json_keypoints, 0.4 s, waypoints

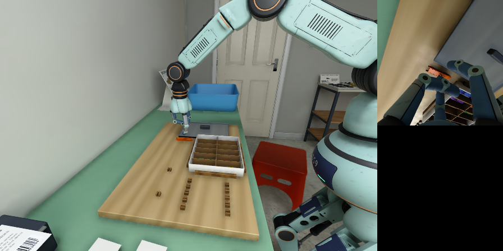R 574 -102 861, 0 -7 -100, -99 -10 0, 35, tips 0 27 106, 21 12 146, -22 12 147. Base. Camera 378 592 1181, 21 -90 -39, -97 -22 -2
{"arm": {"points": [573.9, -94.5, 981.1, 601.7, -99.4, 861.2, 547.0, -105.2, 861.4], "thumb": [0.0, 27.3, 106.0], "index": [20.9, 12.3, 146.4], "middle": [-21.5, 12.5, 146.7]}, "base": [0.0, 0.0, 0.000]}

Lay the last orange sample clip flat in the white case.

{"arm": {"points": [573.5, -93.8, 967.4, 602.1, -99.7, 847.7, 546.8, -105.5, 847.7], "thumb": [0.0, 27.1, 105.2], "index": [21.6, 11.8, 146.6], "middle": [-21.1, 12.7, 147.5]}, "base": [0.0, -0.1, 0.000]}
